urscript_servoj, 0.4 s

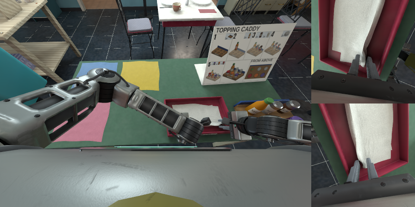R joints 30 90 -87 132 -158 38 -19, 258 -329 29, 34 8 -94, 94 4 34, 20. L joints 60 -9 -112 101 -141 88 33, 250 -113 30, 35 -5 -94, -94 -5 -34, 20. Torso joints 477. Base. Head 0 62. Camera 104 0 531, 47 0 -88, 0 -100 0
servoj([0.5246, 1.5787, -1.5105, 2.2961, -2.7576, 0.6697, -0.3246]) # right
rq_move(209) # right
servoj([1.0556, -0.1649, -1.9561, 1.7599, -2.4663, 1.5409, 0.5675]) # left
rq_move(209) # left
set_torso([0.477])
set_base([0.000, 0.000, 0.0000])
set_head([0.0000, 1.0814])

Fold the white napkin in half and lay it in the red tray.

servoj([0.5363, 1.6592, -1.4846, 2.3765, -2.6943, 0.6805, -0.3634]) # right
servoj([1.0839, -0.1714, -1.9174, 1.8246, -2.4314, 1.6051, 0.5854]) # left
set_base([0.000, 0.000, 0.0002])
